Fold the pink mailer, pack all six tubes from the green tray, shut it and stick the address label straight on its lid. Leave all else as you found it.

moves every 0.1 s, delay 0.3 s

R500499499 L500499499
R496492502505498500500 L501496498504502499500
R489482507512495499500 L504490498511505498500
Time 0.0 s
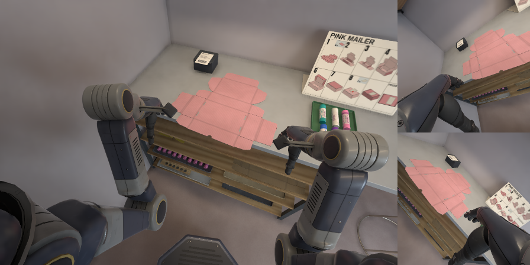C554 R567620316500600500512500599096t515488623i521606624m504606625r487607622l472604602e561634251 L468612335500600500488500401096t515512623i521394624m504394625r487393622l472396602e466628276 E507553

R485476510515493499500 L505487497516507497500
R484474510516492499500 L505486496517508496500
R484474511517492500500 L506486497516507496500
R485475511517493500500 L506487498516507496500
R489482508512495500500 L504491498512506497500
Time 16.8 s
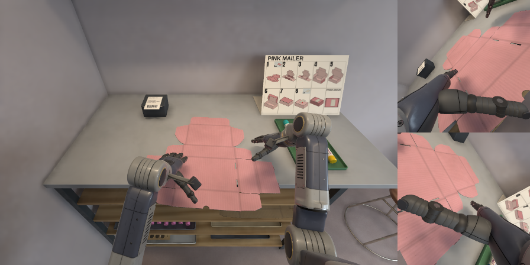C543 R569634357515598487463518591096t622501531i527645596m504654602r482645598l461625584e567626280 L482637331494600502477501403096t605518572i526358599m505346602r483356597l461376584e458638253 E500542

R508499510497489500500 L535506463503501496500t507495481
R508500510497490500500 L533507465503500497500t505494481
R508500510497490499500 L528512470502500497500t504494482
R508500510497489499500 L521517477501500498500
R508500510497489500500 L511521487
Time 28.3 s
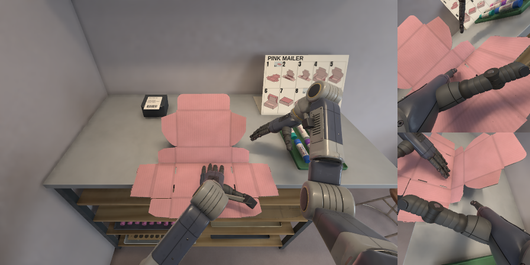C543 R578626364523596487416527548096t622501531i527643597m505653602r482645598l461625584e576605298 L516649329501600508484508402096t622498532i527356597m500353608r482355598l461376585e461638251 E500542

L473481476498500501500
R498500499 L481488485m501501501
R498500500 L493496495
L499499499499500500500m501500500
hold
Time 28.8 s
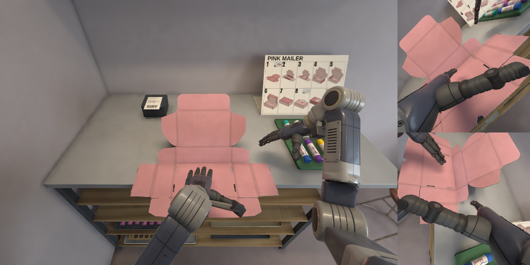C543 R580622352522596483425528560096t622501531i527643597m505653602r482645598l461625584e582613290 L504640318501600505486505401096t622498532i527356597m503346601r482355598l461376585e457639248 E500542

hold
B492498500
B478495501
B464492501
B454490501
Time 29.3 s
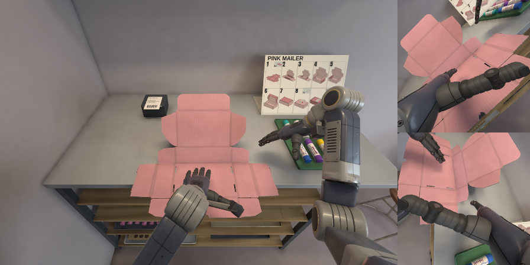C543 R580622351522596483424528559096t622501531i527643597m505653602r482645598l461625584e582613290 L504639317501600503486504401096t622498532i527356597m504347602r482355598l461376585e457639247 E500542

B449489501
B452489501
B462491501
B476495501
B490498500
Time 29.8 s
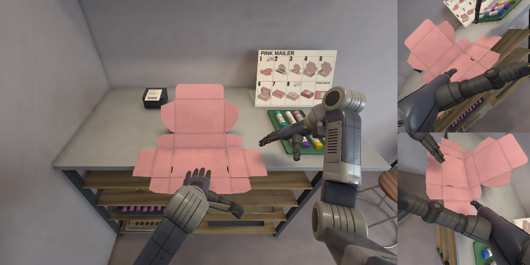C543 R580622351522596483424527559096t622501531i527643597m505653602r482645598l461625584e582613293 L504639317500600504486504401096t622498532i527356597m504347602r482355598l461376585e456639251 E500542

hold
hold
hold
hold
hold
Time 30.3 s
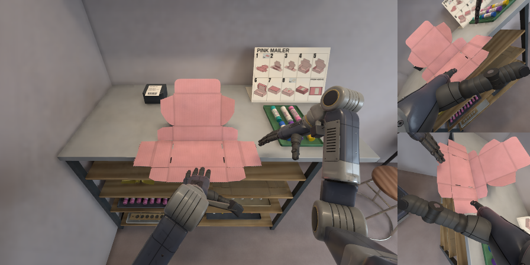C543 R580622352522596483424528559096t622501531i527643597m505653602r482645598l461625584e582613290 L503640318501600503486504401096t622498532i527356597m504347602r482355598l461376585e457639247 E500542

hold
hold
hold
hold
R489498502500504506500t496493520i497481517m499473518r504471520l505490511 L496501501507499499500t495508519i497519517m500527519r504525519l506510511
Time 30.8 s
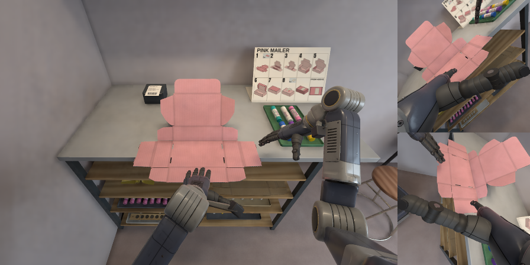C543 R580622352522596483424528559096t622501531i527643597m505653602r482645598l461625584e582613290 L504639318500600504486504401096t622498532i527356597m504347602r482355598l461376585e457639248 E500542

R478496506500507512500t479487552i494443529m499441524r505450524l511471523 L493502503515498499500t478514551i494556529m500559524r505550523l511528522
R473496508499508514500t452486572i495446525m500446518 L492503504517497499500t452514572i495553525
R473497508499509514500t424494567i497462511m500468505 L493503504517497499500t425503569i497537511
R474497508500509514500t412510544i500483501m500489500r500486501 L493503505517498498500t413488544i500518501m500511500r501512501l501507504
R475497507500509514500i500487500m500488500r500488500l501492503 L493503505517498498500i500512500m500511499r500513501l501508503
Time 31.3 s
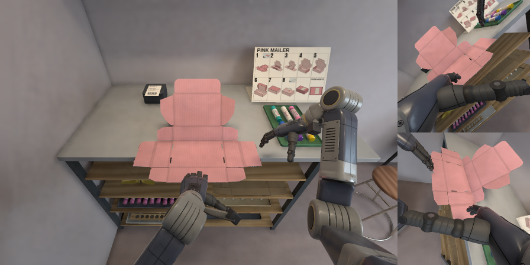C543 R574621354509598481426519564096t612493567i522609621m504613624r487608619l469607600e580613290 L502640319501598517488517402096t611510566i522391621m504387624r486391620l469393600e452640243 E500542

R475497507499509514500i500488500m500488500r500488500l501493503 L493503504517497499500i500505500m500511499r500513500l501508503
R475498507499508514500t491510500i500488500m500488500r500488500l501492502 L493504504517497499500t491489500i500504500m499512500r500511500l501508502
R475498507500508514500t498509499i500488500m500488500r500488500l501486501 L493504505517498499500t498488500m499505500r500505500l501506500
R474498507500509514500t500509499i500488500m500488500r500488500l500489500 L493504505517498499500t499488500m500505500r500503500l500505500
R475498507500509514500t500510500i500488500m500488500r500488500l500490499 L493504505517497498500t500494500m501500500l500504500
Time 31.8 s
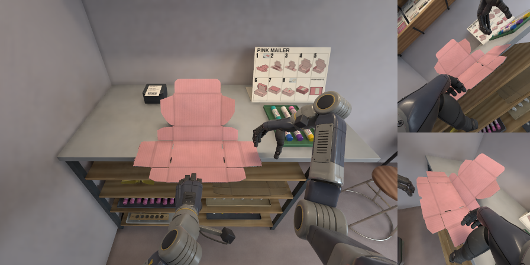C543 R559620358479596480435502576066t516499625i521575625m504585625r487583622l472590609e573616291 L498641324501588548493548412068t516500624i521420625m504415625r487417622l472411609e440639230 E500542

R475498507500509514500t500512500i500495500m500488500r500488500l500490500 L493505505517497498500t500491500i500506500m500505500l500503500
R475498507499509514500t500513500i500495500m500488500r500488500l500489500 L493505505517498499500t500498500i500500501m500502500r500501500
R476498506499508513500t500512500i500497500m500489500r500494500l500488500 L494504506517498499500t500492499i500503500m500502500
R485498503500505508500t500512500m500495500r500495500 L495504511514498499500t500499500i500497500
Rt500512500m500496500l500495500 L496503516510499499500
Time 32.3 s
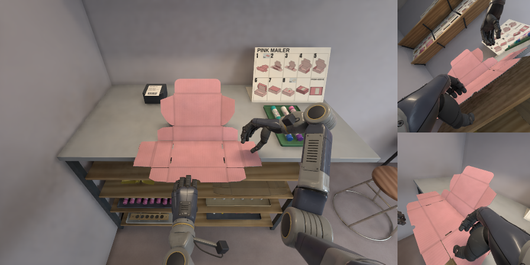C543 R544619363452586485450487586033t515515624i521560625m504566625r487564622l472572609e566620288 L495643328500568573498573432047t515486625i521425625m504422625r487421622l472419609e433637223 E500542

Rt500512500l500496500 L498502520505499499500
R500500499t500504499i500497499m500497499 L499501521t500501500
Rt501514495i499491497m500495498 L499501521
Rt500503499i500499499m500499499 L499501520
Rt501511497i500497499m500498499 L499500512
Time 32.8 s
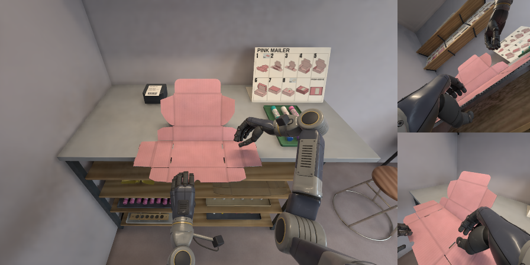C543 R538618365442581488457483589009t515533624i521557625m504557625r487558622l472560609e562623286 L493645337499553585501585447046t515484624i521422625m504422625r488422622l473419609e435637225 E500542

Rt502516495i500494498m500497499
Rt502517494i499492497
Rt499494503i500504501m500503502
L500500499t500496500i500504500m500504500r500504500l500504500
Lt500495500i500505500r500505500l500505500
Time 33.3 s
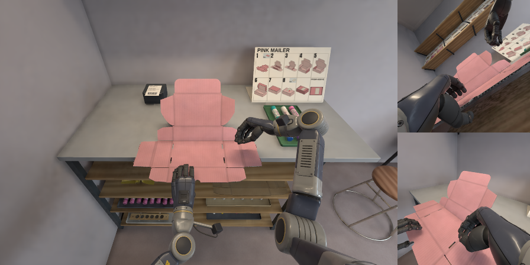C543 R538618364443581488457483589000t516544621i521553624m504553623r487558622l472559609e562623286 L492645344499553585501585447047t515484624i521422625m504422625r488422622l473419609e439639228 E500542

Rt500496501m500502500 Lt500495500i500505500m500505500r500505500l500505500
L500499499t500496500i500505500m500504500r500505500l500505500
Lt500496500i500505500m500504500r500505500l500505500
Lt500496500i500505500m500504500r500505500l500505500
Lt500496500i500505500m500504500r500505500l500505500
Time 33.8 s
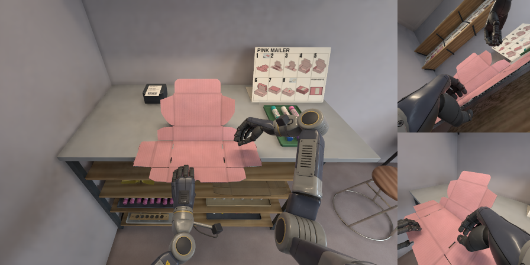C543 R538618364443581488457483589005t515537624i521557625m504557625r487558622l472559609e562623286 L493646344499553585501585447037t515479624i521427625m504427625r488427622l472425609e439639228 E500542

Lt500496500i500505500m500504500r500505500l500505500
Lt500496500i500505500m500504500r500505500l500505500
Lt500495500i500505500m500504500r500505500l500505500
Lt500495500i500505500m500504500r500505500l500505500
Lt500495500i500505500m500504500r500505500l500505500
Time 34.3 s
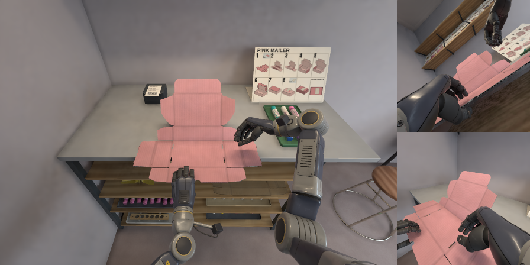C543 R538618364443581488457483589005t515537624i521557625m504557625r487558622l472559609e562623286 L493645344499553585501585447025t515474624i521435625m504433625r488435622l472432609e439639228 E500542

Lt500495500i500506500m500504500r500505500l500505500
Lt500495500i500506500m500504500r500505500l500505500
Lt500495500i500506500m500504500r500505500l500505500
Lt500500499i500501499m500505500r500505500l501505500
Lt500501499m500505500r500504500l501505500
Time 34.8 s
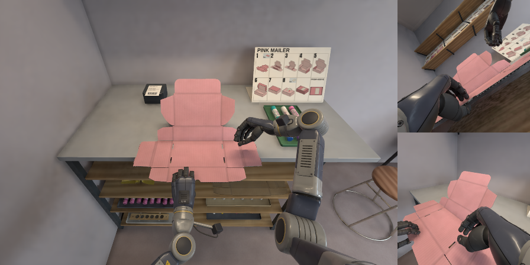C543 R538618364443581488457483589005t515537624i521557625m504557625r487558622l472559609e562623286 L493646344499553585501585447011t515467625i521443626m504439625r488442622l472440609e439639228 E500542

Lm500505500r500501500
Lt500499500i500501500m499500500r500501499
Lt501488497i499506499m500501499r500502499
Lt502479493i499511496m500503497r500503499
Lt503474490i499514494m501506497r501503499
